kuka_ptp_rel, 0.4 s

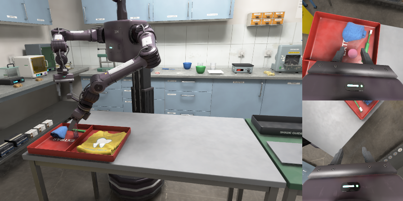R joints 92 32 -104 100 -73 -4 79, 479 -104 186, 7 4 -100, 98 -19 6, 60. L joints 59 47 -87 82 -35 -2 61, 574 149 73, 33 -46 -82, -81 -58 0, 52. Torso joints 830. Base. Camera 975 1063 509, -71 -63 -32, -66 75 -2

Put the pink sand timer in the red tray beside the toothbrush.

R: PTP_REL {A1 0.00, A2 0.02, A3 0.01, A4 0.05, A5 -0.01, A6 -0.02, A7 0.03}
L: PTP_REL {A1 0.35, A2 1.57, A3 0.48, A4 2.02, A5 -0.81, A6 -0.20, A7 0.50}
L: GRIP(56.0)
